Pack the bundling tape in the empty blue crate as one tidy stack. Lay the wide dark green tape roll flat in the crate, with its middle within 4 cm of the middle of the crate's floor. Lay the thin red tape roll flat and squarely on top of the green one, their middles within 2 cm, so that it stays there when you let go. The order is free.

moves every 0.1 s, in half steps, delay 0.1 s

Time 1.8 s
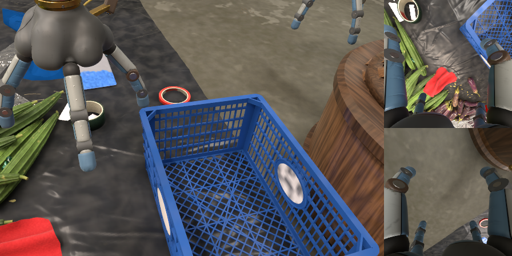C541 R606589481500600500406500467195t500390679i609500679m500609679r391500679e685510414 L457587361500600500594500533196t500610679i640500662m500390679r360500662e560509363

hold
Li505500495m500501500r495500495
L498500515501502502500t500494500m500506500
L496506541501508504500t500488500i503500497m500512500r497500497
L493512565499514504500t500489500m500512500
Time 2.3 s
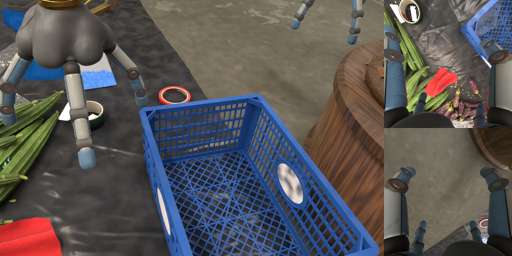C541 R606589481500600500406500467195t500390679i609500679m500609679r391500679e685510414 L456588365499600500595501531186t500603679i641500662m500397679r359500662e561509364

L491514585500520508500t500491500m500511500
L489520591501524510500t500494500m500511500
L491528593501526510500t500495500m500511500
L492540588501528510500t500494500m500511500
L495552583502528512500t500493500m500511500
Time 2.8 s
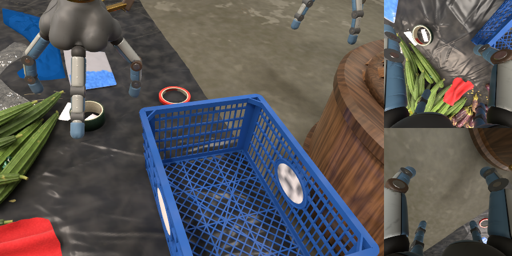C541 R606589481500600500406500467195t500390679i609500679m500609679r391500679e685510414 L453596390492600501599508508156t500591679i642500661m500415679r358500661e559508367

L497560576502528512500t500492500m500511500
L497564572502528512500t500492500m500512500
L497564572502526512500t500492500m500512500
L499562571502526512500t500492500m500512500
L498556561501524510500t500492500m500512500
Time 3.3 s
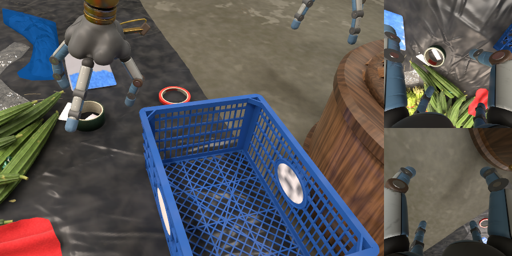C541 R606589481500600500406500467195t500390679i609500679m500609679r391500679e685510414 L452615411482598504597518482125t500577679i642500661m500433679r358500661e554507372

L499550551503520510500t500492500m500512500
L498542534502514508500t500491500m500512500
L501534516501508504500t500489500m500513500
L500520506t500488500m500513500
L501508502t500488500m500513500
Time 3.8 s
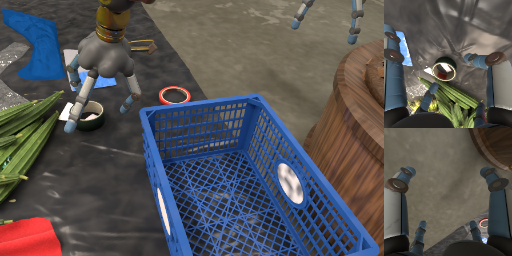C541 R606589481500600500406500467195t500390679i609500679m500609679r391500679e685510414 L451626419479597506593522471090t500562679i642500661m500452679r358500661e547504376

Lt500487500m500513500
Lt500487500m500513500
Lt500487500m500513500
Lt500487499m500506499
Lt500487499m500506499
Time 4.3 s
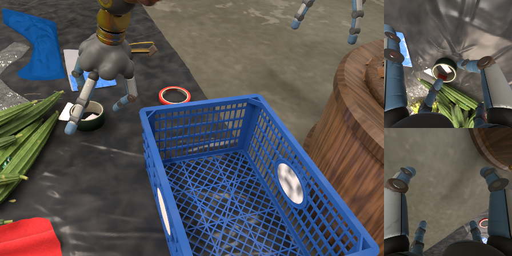C541 R606589481500600500406500467195t500390679i609500679m500609679r391500679e685510414 L451626419478597507593523471054t500543679i642500661m500469680r358500661e547504376

Lt500487500
Lt500498499m500506498
Lt500489494i501500499m500520490r499500499
Lt500496500i504500496m500499500r496500496
L500494500t500492498i503500497m500507497r497500497
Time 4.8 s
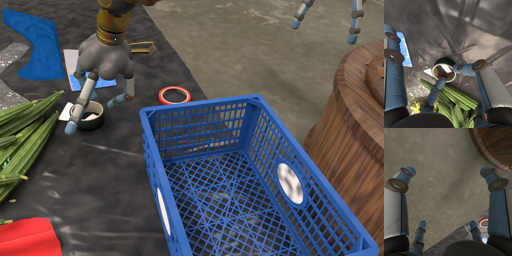C541 R606589481500600500406500467195t500390679i609500679m500609679r391500679e685510414 L451626419478597507593523471022t500525676i640500662m500484674r360500662e547504376

Lt500487494i500500499m500516491r500500499
Lt500503502i506500495m500494503r494500495
L502498499t500507505m500486507
Li509500492r491500492
L499502498i504500497r496500497
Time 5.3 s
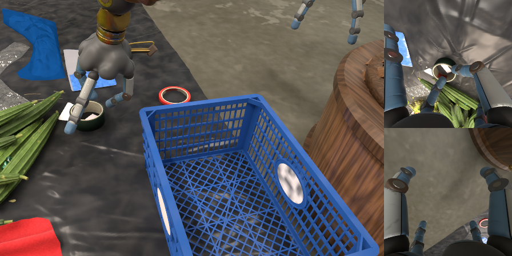C541 R606589481500600500406500467195t500390679i609500679m500609679r391500679e685510414 L451626419478597507593523471031t500526679i645500659m500475678r355500659e548505376

L499522496
L500540494500502500500
L500544492
L500540492
L500530494
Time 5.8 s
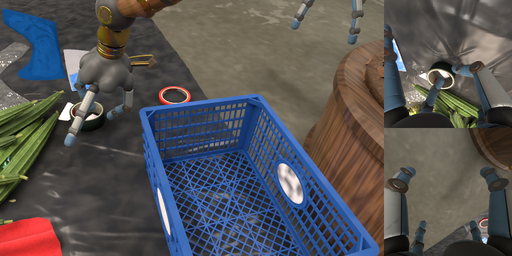C541 R606589481500600500406500467195t500390679i609500679m500609679r391500679e685510414 L451636417479597507593522470034t500527679i646500657m500473679r354500657e538500380

L501518496
L501506497
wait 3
Lt500499500m500501500
Lt500494500m500506500
hold
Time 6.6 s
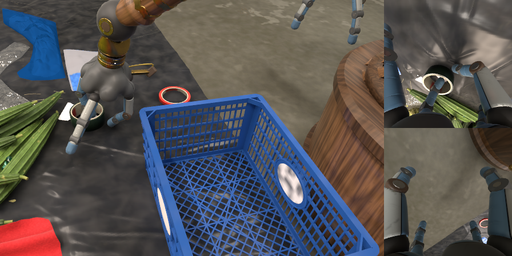C541 R606589481500600500406500467195t500390679i609500679m500609679r391500679e685510414 L451639417479597507593522470033t500526679i646500657m500474679r354500657e535498382

Lt500494500m500506500
Lt500494500m500506500
Lt500494500m500506500
Lt500494499m500506499
Lt500494499m500507499
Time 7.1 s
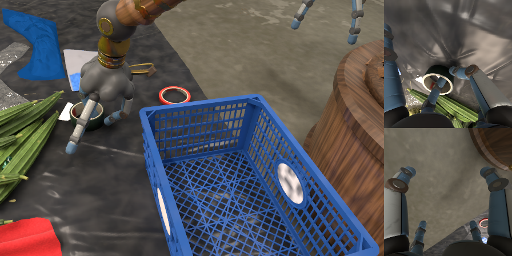C541 R606589481500600500406500467195t500390679i609500679m500609679r391500679e685510414 L451639417479597507593522470013t500516679i646500657m500483680r354500657e535498382

Lt500495500m500506500
Lt500496500m500505500
Lt500499499m500503498
Lt500489492i496500504m500519487r504500504
Lt500478484i492500506m500533474r508500506
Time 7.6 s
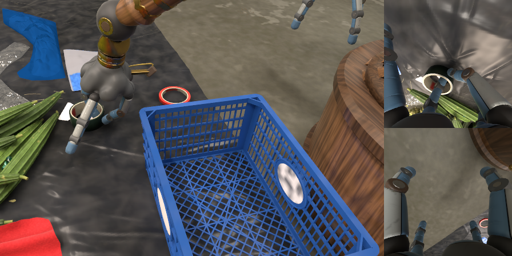C541 R606589481500600500406500467195t500390679i609500679m500609679r391500679e685510414 L451639417479597507593522470004t500511679i646500658m500488679r354500658e535498382

Lt500473479i492500506m500539467r508500506
Lt500474480i492500506m501537469r508500506
Lt500474481i492500506r508500506
Li492500505r508500505
Li492500505r508500505
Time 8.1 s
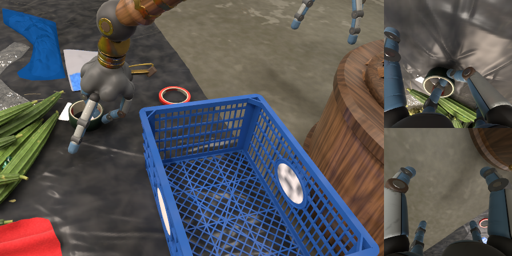C541 R606589481500600500406500467195t500390679i609500679m500609679r391500679e685510414 L451639417479597507593522470000t500509677i633500667m500490677r367500667e535498382

Li492500505r508500505
Li492500505r508500505
L500484500i491500505r509500505
L500462500
L502448499i495500502r505500502
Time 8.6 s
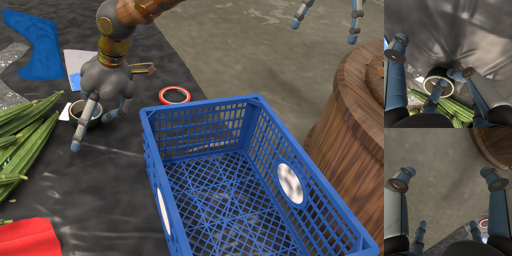C541 R606589481500600500406500467195t500390679i609500679m500609679r391500679e685510414 L451638417479597507593522470000t500509677i622500674m500490677r378500674e536499381

L500448500i496500502r504500502
L500464500
L501484497
hold
L500496500
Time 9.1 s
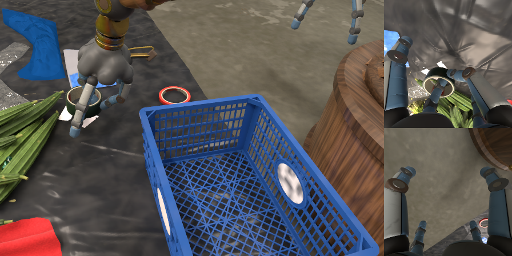C541 R606589481500600500406500467195t500390679i609500679m500609679r391500679e685510414 L451628417479597507593522470000t500509677i616500677m500490677r384500677e547504376

hold
hold
L500498500
Le499498511
hold
